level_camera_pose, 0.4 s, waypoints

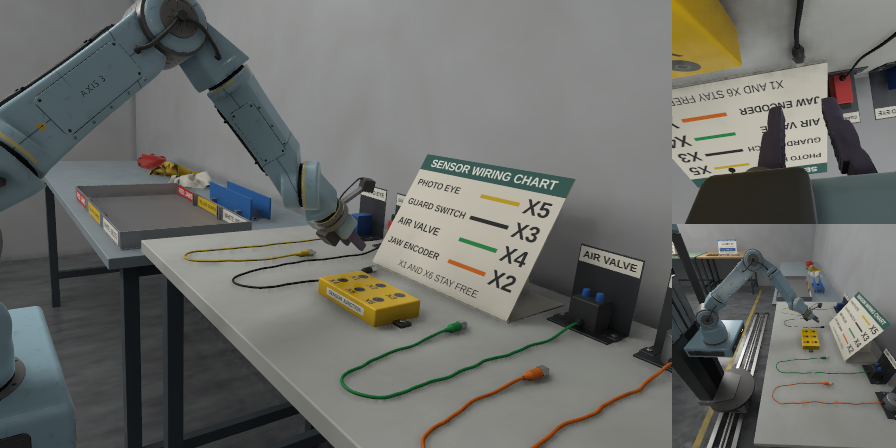R 63 272 990, 58 65 49, -65 1 76, 32. Base. Camera 351, 2 23 97, 100 -7 0
R516568497558565549435501576032 B500500500

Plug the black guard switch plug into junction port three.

R523584507557565550434500575032
